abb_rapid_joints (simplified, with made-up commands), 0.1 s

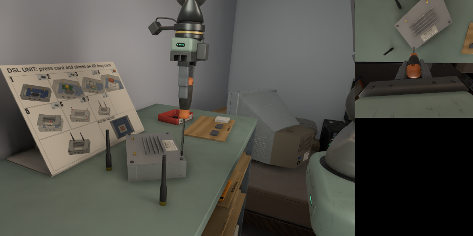R joints 7 9 27 112 -5 60 16, 445 126 225, 0 0 -100, 10 -99 0, 31. Torso joints 476. Base. Camera 228 651 322, 39 -88 -28, -91 -42 4
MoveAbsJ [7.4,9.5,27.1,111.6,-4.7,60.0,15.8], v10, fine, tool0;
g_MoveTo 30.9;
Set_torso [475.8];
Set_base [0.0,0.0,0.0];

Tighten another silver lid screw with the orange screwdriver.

MoveAbsJ [9.7,9.9,29.9,111.5,-6.0,60.3,-12.6], v150, fine, tool0;
g_MoveTo 21.8;
